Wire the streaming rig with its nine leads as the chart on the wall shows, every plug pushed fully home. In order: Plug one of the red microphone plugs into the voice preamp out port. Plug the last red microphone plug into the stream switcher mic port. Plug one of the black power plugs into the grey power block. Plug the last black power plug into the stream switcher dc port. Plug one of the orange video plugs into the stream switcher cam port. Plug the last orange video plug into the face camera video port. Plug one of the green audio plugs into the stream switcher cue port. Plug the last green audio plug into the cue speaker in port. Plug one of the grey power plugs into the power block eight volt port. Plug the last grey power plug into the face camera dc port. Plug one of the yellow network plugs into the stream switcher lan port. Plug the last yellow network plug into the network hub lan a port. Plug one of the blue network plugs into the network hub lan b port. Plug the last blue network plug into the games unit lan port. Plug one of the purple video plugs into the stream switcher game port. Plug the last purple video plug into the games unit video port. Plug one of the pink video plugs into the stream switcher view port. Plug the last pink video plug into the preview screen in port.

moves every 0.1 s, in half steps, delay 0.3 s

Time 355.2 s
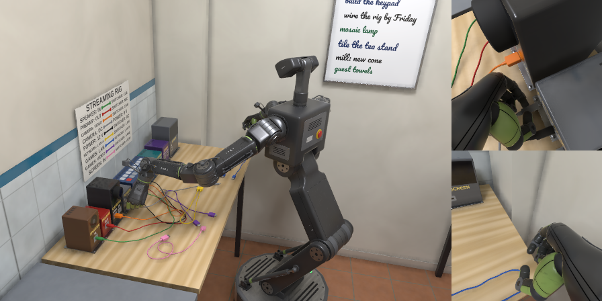C525 R542716788459588475448500586011t517529606i517565608m506544574r490541566l479539559e650674793 L407748628475588539523466591000t518465606i519445608m507455562r489457555l478458551e492686596

L484494507501494502500
L482494506502494500500
L480494506502494500500
L485496505
L489496504501498504500
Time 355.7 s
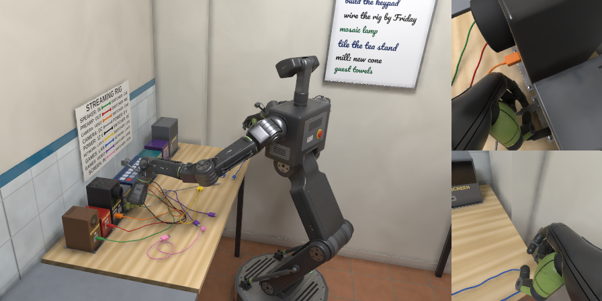C525 R542716788459588475448500586011t517529606i517565608m506544574r490541566l479539559e650674793 L406748628473589538519466592000t516465606i519445608m507455562r489457555l478458551e491687599

L489498504503496513500e503494488
L491498502505494524500
L496498501505494530500
L496496501506494528500
L496496501504496517500
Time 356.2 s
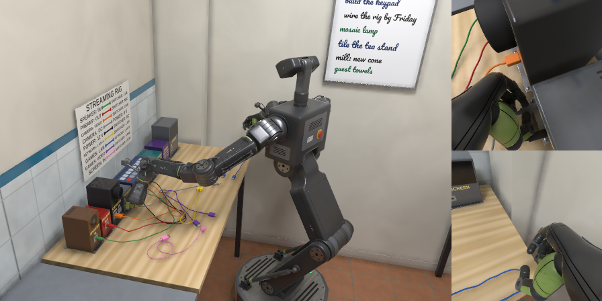C525 R542716788459588475448500586011t517529606i517565608m506544574r490541566l479539559e650674793 L405748628467586538517466592000t516465605i519445608m507455562r489457555l478458551e491687599

hold
L495494503501500502500
hold
Lt503485491i504516489
Lt501495497i501506497
Lt500501500i500499500
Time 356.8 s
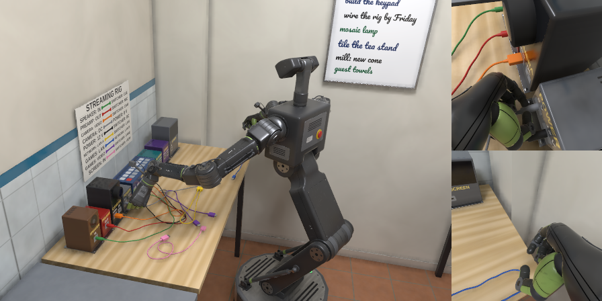C525 R542716788459588475448500586011t517529606i517565608m506544574r490541566l479539559e650674793 L404748629453579539519466592000t517465606i519445608m507455562r489457555l478458551e494686593

Lt500504500i500497500
L496498501t500506500i499496500
Lt500509501i499490499m500501505r500502504l501502504
Lt501504501m500502507l500501503
Lt501500501i500496500m500501508r500502507l501502506
L504492499t501498500m499500506r500500504
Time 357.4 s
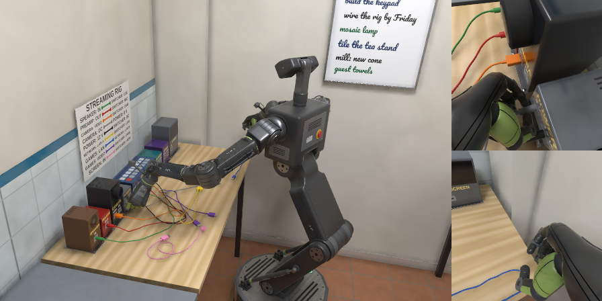C525 R541716789459588475448500586011t517529606i517565608m506544574r490541566l479539559e650674793 L403748629453579539519466592005t516468605i518441608m507455562r489457555l478458551e494686593

L509478498i500501500m499500505r500500502l500500502
L513462499500502500500r500500502l500500502
L519456508498512501500
L527460518498524501500r500500502l501501503
L531474528496532501500r500500502l501500501
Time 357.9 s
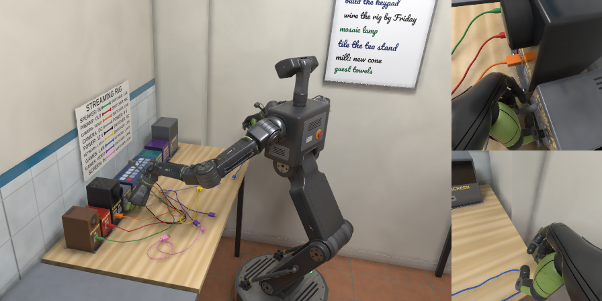C525 R541716788459588475448500586011t517529606i517565608m506544574r490541566l479539559e650674793 L404746629453579539519466592011t517471606i518434608m506457573r490459562l478460557e494685592

L530486532496538501500l501500501
L527494535496540501500r500501501
L527494533496538501500
L527494533496538501500
L527494533495540503500
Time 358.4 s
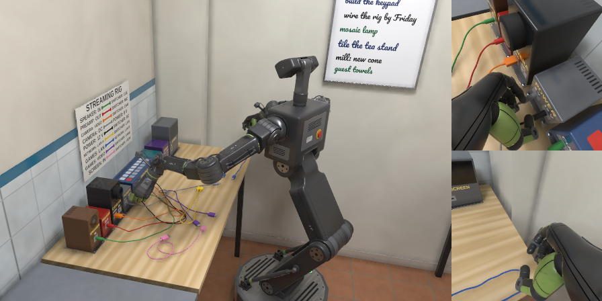C525 R542716788459588475448500586011t517529606i517565608m506544574r490541566l479539559e650674793 L410739634461580547540469586011t517471606i518434608m506457574r490459565l479461559e496676586

L527492535495540503500
L527494535495538503500
L527492535497538503500
L527494533497538503500
L527494533497538505500
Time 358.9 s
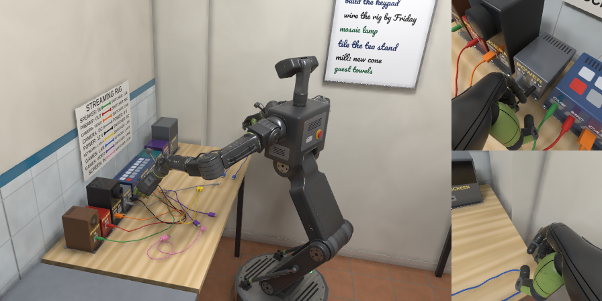C525 R541716788459588475448500586011t517529606i517565608m506544574r490541566l479539559e650674793 L418738644479582554569473568011t517471606i518434608m506457574r490460566l479461560e497671583

L527494533497540505500
L527494535497540503500
L527492535497538503500
L527492535499538506500
L529494535499540506500
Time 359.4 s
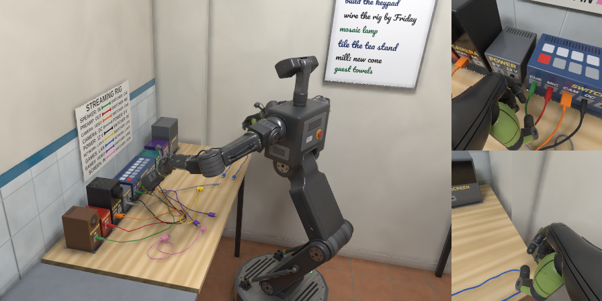C525 R541716789459588475448500586011t517529606i517565608m506544574r490541566l479539559e650674793 L425737653495583555589478540011t517471606i518434608m506457574r490460566l479461560e498668582

L534496532499538506500
L540498532499538506500
L549500530499538506500
L555502529499538506500
L562506527499540504500
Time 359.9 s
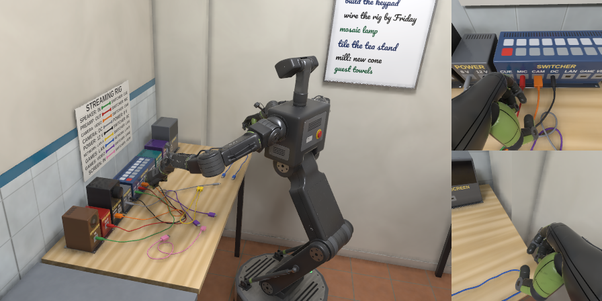C525 R541716788459588475448500586011t517529606i517565608m506544574r490541566l479539559e650674793 L433737662511585552598483506011t517471606i518434608m506457574r490460566l479461560e497668582

L565508527501540504500
L565506527501538506500
L566506526501538506500
L566506526501538504500
L565508527501540504500
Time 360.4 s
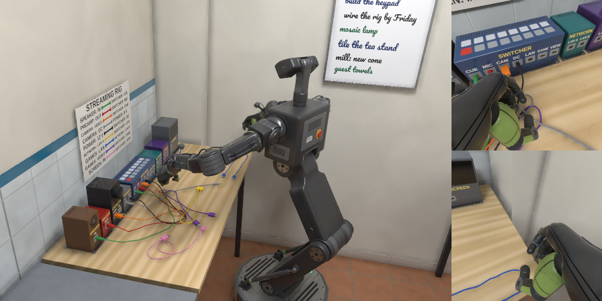C525 R541716788459588475448500586011t517529606i517565608m506544574r490541566l479539559e650674793 L448738670525586545595487471011t517471606i518434608m506457574r490460566l479461560e498666581

L565506527501540504500
L565506527503538505500
L565508527503538505500
L566508526503540505500
L565506527503540505500
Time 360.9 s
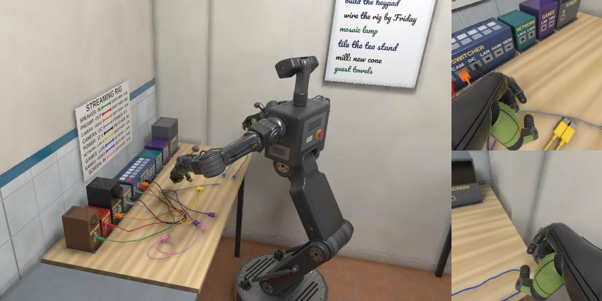C525 R541716789459588475448500586011t517529606i517565608m506544574r490541566l479539559e650674793 L465741677535587534579492439011t517471606i518434608m506457574r490460566l479461560e498669582

L565506527503538503500
L565508527503538503500
L564506527503538503500
L562506527503536503500
L556506523503534503500
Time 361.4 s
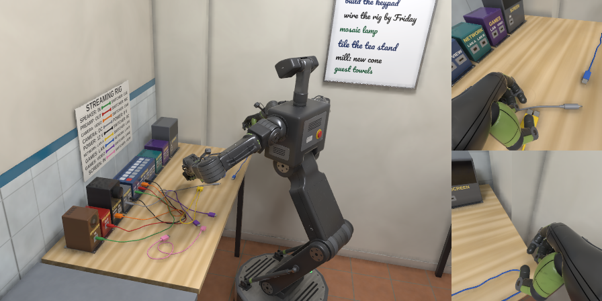C525 R541716789459588475448500586011t517529606i517565608m506544574r490541566l479539559e650674793 L483743684542588523553497415011t517471606i518434608m506457574r490460566l479461560e497676584

L543504516503526503500e495522519
L530502511502518500500
L516500504
hold
hold
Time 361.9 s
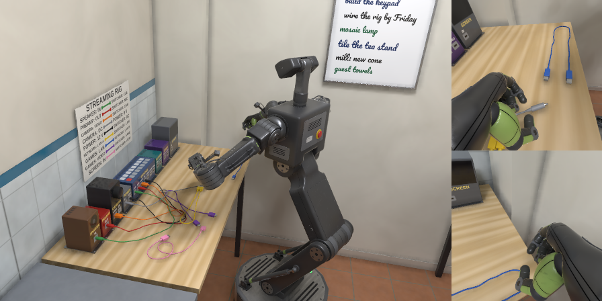C525 R542716789459588475448500586011t517529606i517565608m506544574r490541566l479539559e650674793 L498746690545589511524500403011t517471606i518434608m506457574r490460566l479461560e497686590

hold
L502498500
hold
L501504504t500501500
L500516508500498500500
L501526515500496500500
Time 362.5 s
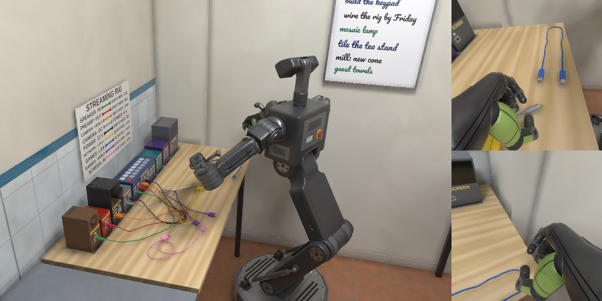C525 R542716789459588475448500586011t517529606i517565608m506544574r490541566l479539559e650674793 L500746691546588510520500402011t517471606i518434608m506457574r490460566l479461560e496687591

L500532516500494500500
L499534514500494502500
L500532510
L501528506500498500500
L502524500
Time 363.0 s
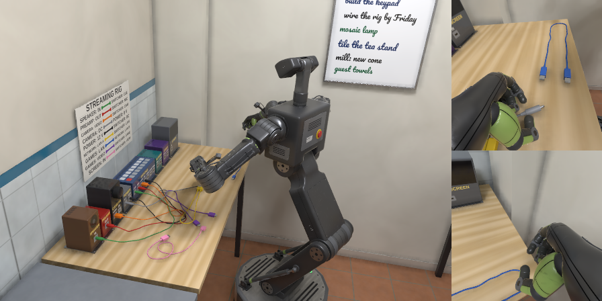C525 R542716789459588475448500586011t517529606i517565608m506544574r490541566l479539559e650674793 L499752694546588511523500403011t517472606i518434608m506457574r490460566l479461560e497691593

L502516499
hold
Li500499500
hold
Lt499500501
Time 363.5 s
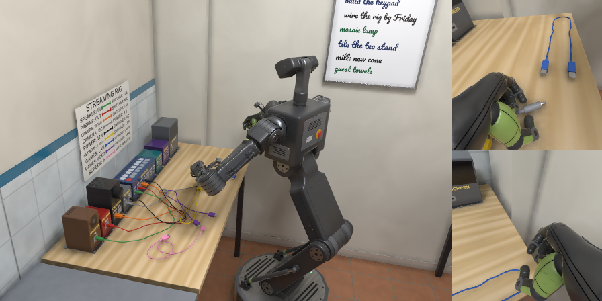C525 R542716789459588475448500586011t517529606i517565608m506544574r490541566l479539559e650674793 L499758696545588512525500403011t518472606i518435608m506457574r490460566l479461560e498696596

Lt499496501i500504501
hold
Lt499495500i500505500
Li501505500
Li501505500
Lt500502500i501505500
Lt500504501i500505500
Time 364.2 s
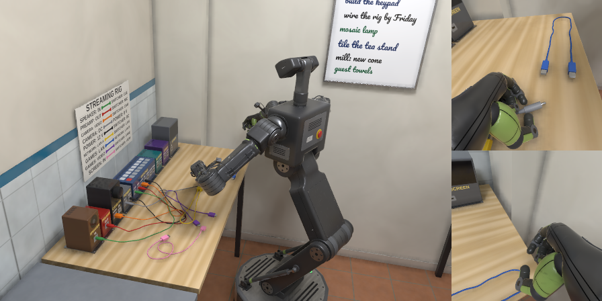C525 R542716789459588475448500586011t517529606i517565608m506544574r490541566l479539559e650674793 L499758696545588512525500403006t518468606i518438608m506457574r490460566l479461560e498696596

Li500505500
Li500505500
Lt500497499i501502498
Lt500489496i501508494m500500498r500500498l500500498
Lt501483492i503513490m501500497r500500497
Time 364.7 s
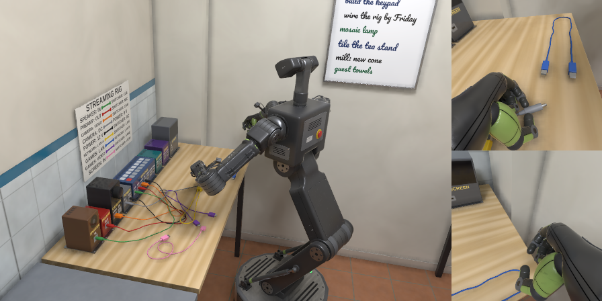C525 R542716789459588475448500586011t517529606i517565608m506544574r490541566l479539559e650674793 L499758696545588512525500403004t518470606i519445608m506457574r490460566l479461560e498696596

Lt501482491i503516490l501500497
Lm500500497r500500497
Lm500500497r500500497l501499497
Lt501483490m500500497
Li503517488m500500497r500500497l500500498
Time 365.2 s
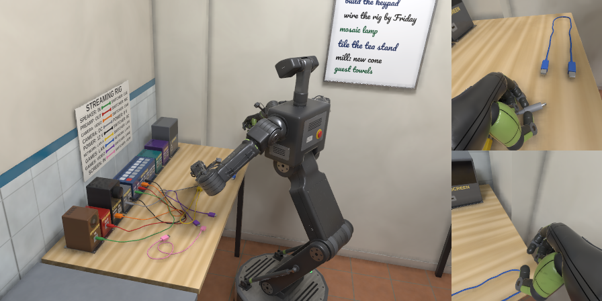C525 R542716789459588475448500586011t517529606i517565608m506544574r490541566l479539559e650674793 L499758696545588512525500403000t519466606i519445607m507457571r490460563l479461557e498696596

Lm500500497l500500498
L502492499m500500497r500499497l500500498
L502476499
L500458498t501485491i503516489m500499498r500499498l500499498
L500448498t501489494i502512493m500499498r500499498
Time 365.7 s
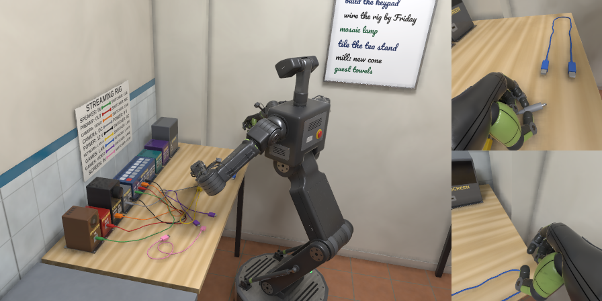C525 R542716789459588475448500586011t517529606i517565608m506544574r490541566l479539559e650674793 L499758696545588512525500403000t518466606i519445608m507457566r490460559l479460553e498696596

L495446495502494500500t500493496i501509495m500499498
L484446488502482500500m500499498r500499499l500499499
L476458480502474500500m500499499r500498499
L469474476504466501500
L465490473503462503500
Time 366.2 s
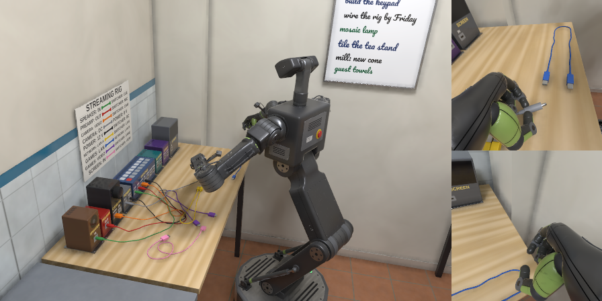C525 R542716789459588475448500586011t517529606i517565608m506544574r490541566l479539559e650674793 L498747695544589514528501404000t518466606i519445608m507456563r490459556l478459551e497690593

L465494473503462503500
L465494473503462503500
L465494473501462502500
L467494474501460502500
L467494474503460503500
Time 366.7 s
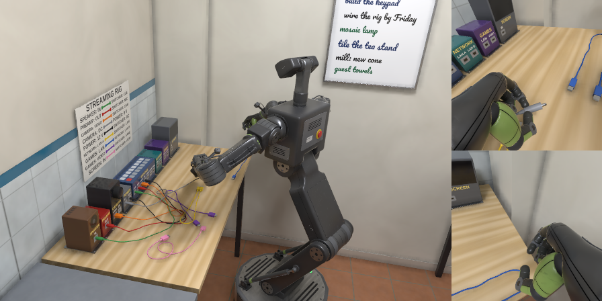C525 R542716789459588475448500586011t517529606i517565608m506544574r490541566l479539559e650674793 L489742689536589529557504418001t518466606i519445608m507455562r490457555l478458550e498679584

L465494473503462503500t501492496
L465494473501462502500t501493496
L465494475501460504500
L465494475501460504500t500491495i502510494
L463494473501460504500t501489494i503512492e523526489
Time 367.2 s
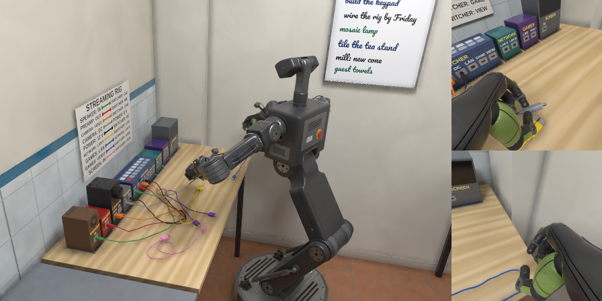C525 R542716789459588475448500586011t517529606i517565608m506544574r490541566l479539559e650674793 L478741683521589541582507443001t518466606i519445608m507455562r490457555l478458550e502673579

L465492473501462504500t501488493i503514491
L467494474501462504500t501486492i503515490
L467494474499460504500t502484491i504517489
L467494476499460504500t501486492i503515490
L464494477499462504500t502484490i504517488
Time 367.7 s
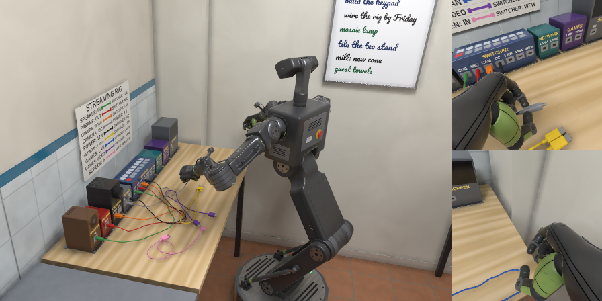C525 R542716788459588475448500586011t517529606i517565608m506544574r490541566l479539559e650674793 L468739676501589547596511476001t518466606i519445608m507455562r490457555l478458550e508679576

L467496476499462504500t502483490
L467494476499462506500t501487493i503514491e510542521
L467494476499462504500t501490495i503511493
L465494475497462503500t501493496i502509495
L465496475497462503500
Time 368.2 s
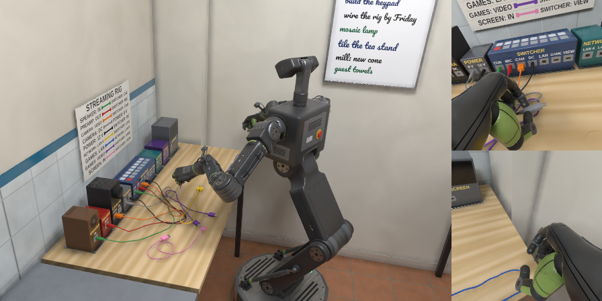C525 R542716789459588475448500586011t517529606i517565608m506544574r490541566l479539559e650674793 L458738670482588543598514512001t518466606i519445608m507455562r490457555l478458550e514692578

L465494475497460503500t500492495i502509494
L467494476497460503500t500493496
L467494476497462503500t500492496
L465494473497462503500t501493496i502509495e487526540
L465496467495462503500e483520537
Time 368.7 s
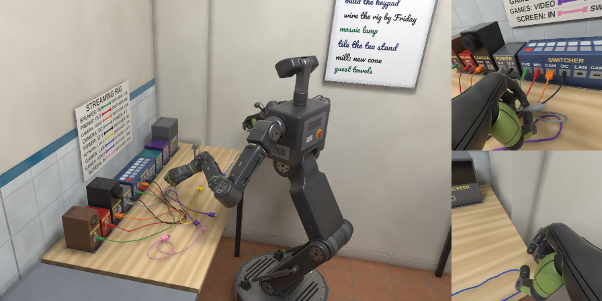C525 R542716789459588475448500586011t517529606i517565608m506544574r490541566l479539559e650674793 L447737663465588532587518545001t518466606i519445608m507455562r490457555l478458550e514703586

L461498454495462505500e487516530
L461502438492462506500e492508519
L458504423490464506500e494500507
L458508408488464506500e496494499
L459510402487464505500e495492497
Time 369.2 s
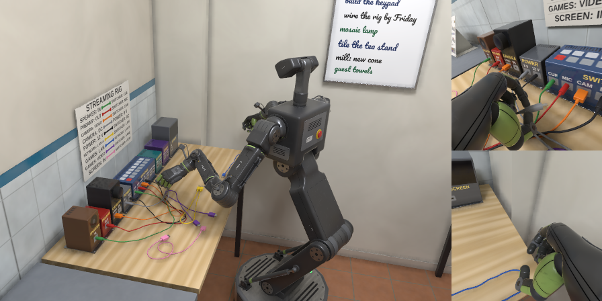C525 R541716789459588475448500586011t517529606i517565608m506544574r490541566l479539559e650674793 L437737653454588514566523572001t519466606i521445608m507455562r490457555l478458550e511710596

L459510402487466505500t500492496i500510494e492492498
L457508404487466505500t501490494i501512492e489494504
L458510406487468503500t501492496i501510494e486496509
L457516418489472502500t501490495i503511493e481498518
L455522438491476502500t501488493i503513491e477502530
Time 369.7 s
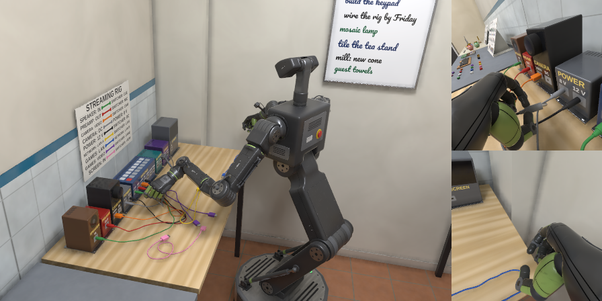C525 R542716789459588475448500586011t517529606i517565608m506544574r490541566l479539559e650674793 L425739627449585489538534586001t518466606i519445608m507455562r490457555l478458550e510709596

L459526464493484503500t501486492i502515490
L465526490t501485491i503516489
L479518503t501483490i504517488
L493508504
Lt501485491i503516489
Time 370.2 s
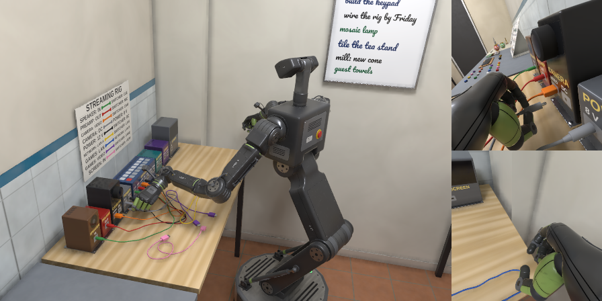C525 R541716788459588475448500586011t517529606i517565608m506544574r490541566l479539559e650674793 L413745610452583471519542589001t519466606i519445608m507455562r490457555l478458550e505709602

Lt501489494i503512492
Lt501493496i502508495
L496498499
L490498500t500493496
L485498501501502502500
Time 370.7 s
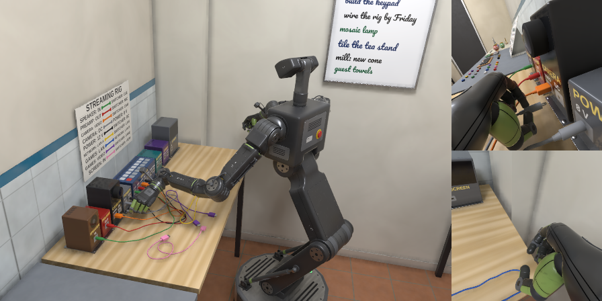C525 R542716788459588475448500586011t517529606i517565608m506544574r490541566l479539559e650674793 L411747610452583471519542589001t518466606i519445608m507455562r490457555l478458550e503709605

L485498501501502504500
L486498499
L487498501
L487498503
L489498504
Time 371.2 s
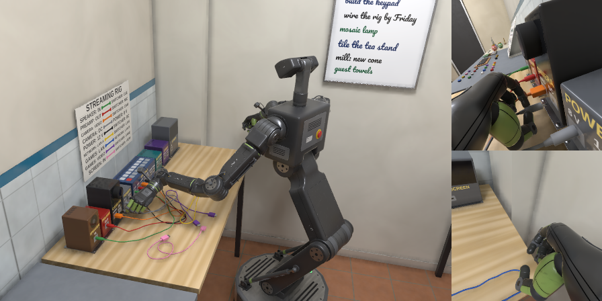C525 R541716789459588475448500586011t517529606i517565608m506544574r490541566l479539559e650674793 L407748610450582472519542589001t519466606i520445608m507455562r490457555l478458550e502709607

L491496504
L497494503
L500496502t501491496i501511493
L499500498t501490494i501513491
L497502497t502491495i502512492
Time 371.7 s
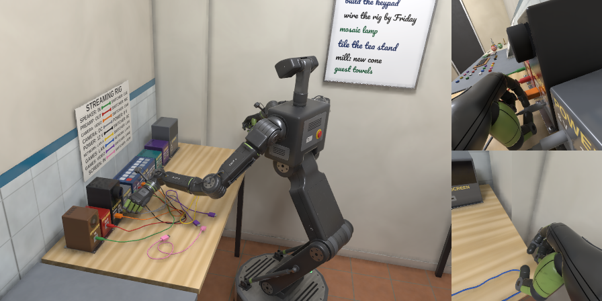C525 R542716788459588475448500586011t517529606i517565608m506544574r490541566l479539559e650674793 L404747611450582472519542589001t518466606i520445609m507455562r490457555l478458550e500709610

L496498501t502492496i502510494
L495496503t502491495i502511493
Lt502489494i503513492
Lt502487493i503514490
Lt503485492i504516489
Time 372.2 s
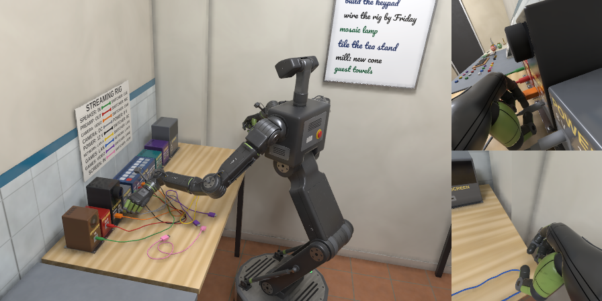C525 R542716789459588475448500586011t517529606i517565608m506544574r490541566l479539559e650674793 L404748611450582472519542589001t518466606i519445608m507455562r490457555l478458550e500709611

Lt503484490i504517487
L496496501500498500500t503484491
L491494504500496500500i504517488
L487494505500494500500
L484494507500494502500
L482494506500494502500
L480494506502496500500
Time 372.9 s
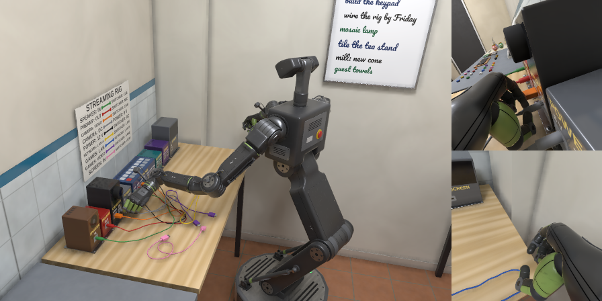C525 R542716788459588475448500586011t517529606i517565608m506544574r490541566l479539559e650674793 L403748611451582471518542589001t517465606i519445608m507455562r490457555l478458550e499709612

L482494506502496500500
hold
L489498502501504506500
L492498500503510515500
L494498501504512519500
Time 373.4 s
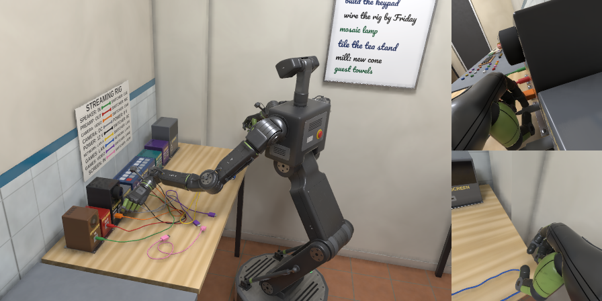C525 R542716788459588475448500586011t517529606i517565608m506544574r490541566l479539559e650674793 L402747612453582468513542590000t515465606i519445608m507455562r490457555l478458550e496708617

L496498499503512521500
L498498500502512517500
L496496501
hold
hold
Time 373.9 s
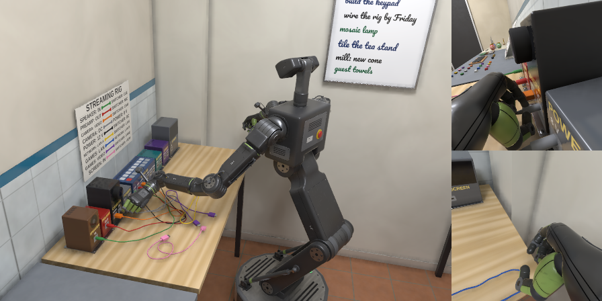C525 R542716788459588475448500586011t517529606i517565608m506544574r490541566l479539559e650674793 L401747612440575474515542589000t516465606i519445608m507455562r490457555l478458550e500710612

R491500484500498500500t500501500i500498500 Lt502492496i502509495
R483502465500496498500t501507498i501493497m500500498r500500498l500500499 L496492501t500500499i500501500
R474506443500494498500t501502499i501497499m500500501r500500499l500499500 L500478500t500502500i500498500
R466508426502492499500t501509497i501492497m500500498r500500498l500500498 L506462499t500505500i499496499
R463510413502490499500t500499501i500499501m500500501r500500501l500500501 L524450514502508499500t500508501i499490499m500501503r500501502l500501501e509484459
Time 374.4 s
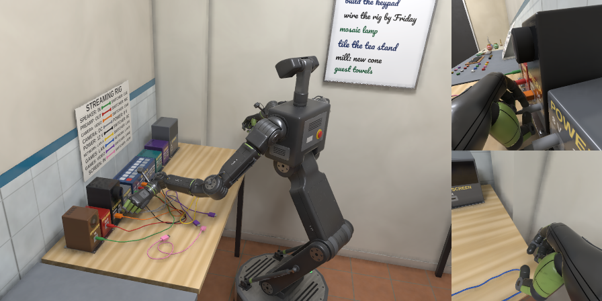C525 R541716786459588475447500585010t517529606i518565608m506544574r490541566l479539559e649675793 L401747612438574475516543589001t516465606i519445609m507455562r490457555l478458550e501710610

R462510409503490497500t501506498i501493498m500500499r500500499l500500499 L540450532505520497500t501505500m500501506r500502506l501502505
R462508407503488497500t500498501i500500501m500500502r500500501l500500501e413538494 L548454548507530497500t501501500i499495500r500501504l500501504
R462510407502488499500t499498502i499503502l500500501e412534490 L550464561507534496500m500500506r500503504l501502504
R460512409502490499500e409534483 L550470567507536496500m500500506r500501505l501501504
R459516410502490499500e409536475 L550472569507536496500l501501504
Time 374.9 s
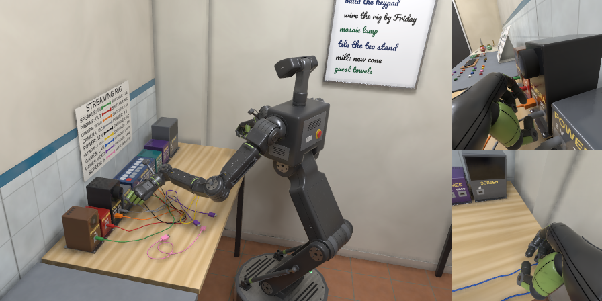C525 R531719765464589473441500581000t518536604i519557605m506543573r490540565l479539559e633684794 L406737617437575483525540588013t517473606i518435608m507456566r490459559l478460553e503707602

R459518410502490499500e411536467 L550470569508538494500m500500503r500499503
R463522411501490496500e416534462 L550470567508538494500r500500502
R463526411501488496500e420532457 L552470568506538493500l500500501
R463530411502488499500e425530452 L552472568506536493500
R463530413502490499500e428528446 L550472569504536491500
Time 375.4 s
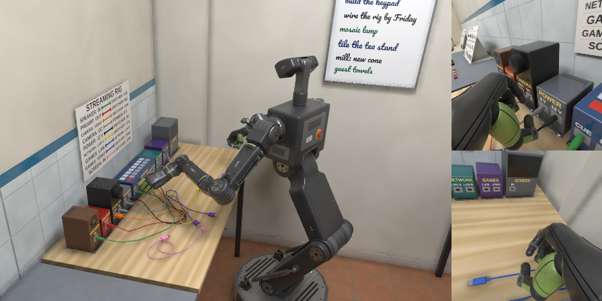C525 R519724741468591472433500574004t517533606i518561608m506543574r490540566l479539560e609693788 L419730636439579510554533577011t517471606i517435608m507456573r490459565l479461559e509703591

R463530413502490499500e433524443 L550470569504538491500
R463534413502490499500e436522440 L550474569504538491500
R465532414502490500500e441520437 L550476569504538491500
R467530421502492500500e448516441 L550480569504538493500
R469526429502492500500 L550484569502538492500
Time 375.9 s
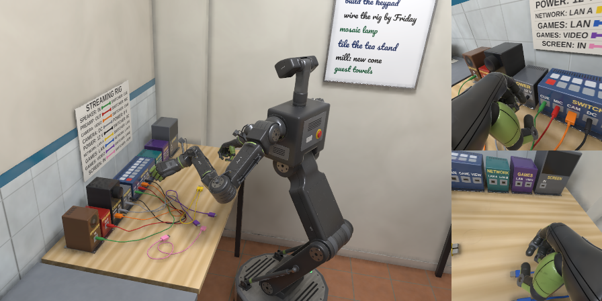C525 R509733717474592471426500567004t517533607i518561608m506543574r490540566l479539560e589701775 L433723655453582532579524556011t517471606i517435608m507456574r490460566l479461559e509697585

R477518448502494500500 L552488569500538490500e485486505
R486512464500496500500 L550488569500538490500e482486508
R496506483 L550488569500538492500e481492512
R501500496 L552488569500538492500e481500518
R502496500500500500500 L551488571500538490500e480504524
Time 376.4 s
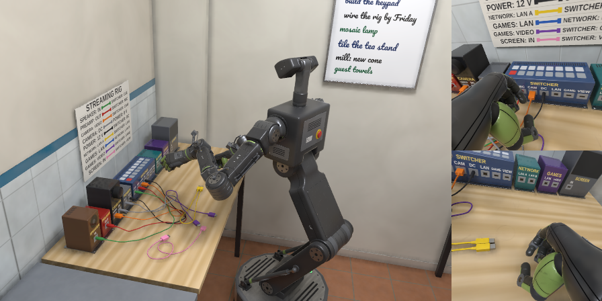C525 R500740699477593471422500562004t517533607i518561608m506543574r490540566l479539560e577705760 L446720674473585546595516525011t517471606i517435608m507456574r490460566l479461560e506694585

L549488571500538490500e478508532
L550488569498538491500e477510538
L550490567496536491500e476512544
L547490564496534493500
L543490561497532493500
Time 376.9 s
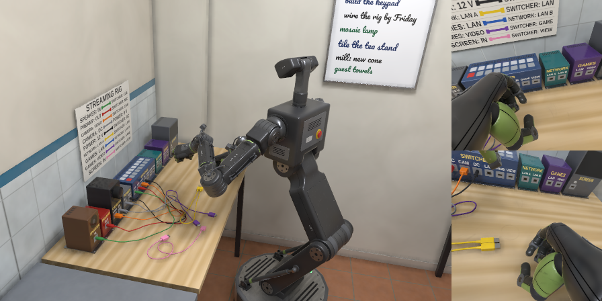C525 R500741697477593470421500562004t517533607i518561608m506543574r490540566l479539560e575705758 L460717693498586550599508491011t517471606i517435608m507456574r490460566l479461560e500694591

L534490547499526496500
L524494530499518496500
L513496513499508498500
hold
L504496501
